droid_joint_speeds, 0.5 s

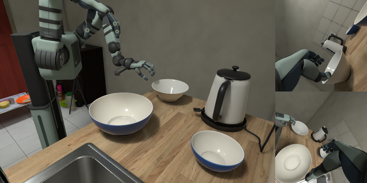R joints 170 -10 -83 101 -82 -41 -1, 327 -399 371, 0 0 -100, 100 0 0, 81, tips 13 -10 103, 18 89 104, 3 90 105, -11 90 102. L joints 131 -13 44 109 21 58 -15, 524 -140 124, 64 -28 -71, -55 48 -69, 36, tips 13 -15 104, 18 -63 106, 4 -64 105, -10 -64 102. Torso joints 731. Camera 398 -987 443, 7 90 -43, 100 -8 0

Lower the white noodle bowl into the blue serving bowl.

[0.00, 0.00, 0.00, 0.00, 0.00, 0.00, 0.00, 0.00, 0.000, 0.000, 0.000, 0.000, 0.000, 0.000, 0.000, 0.000, 0.000, 0.000, 0.000, 0.000, -0.39, -0.01, -0.11, -0.30, -0.36, 0.06, -0.49, 0.76, 0.000, -0.011, 0.000, 0.000, 0.019, 0.000, 0.000, 0.016, 0.000, 0.000, 0.016, 0.000, 0.000]
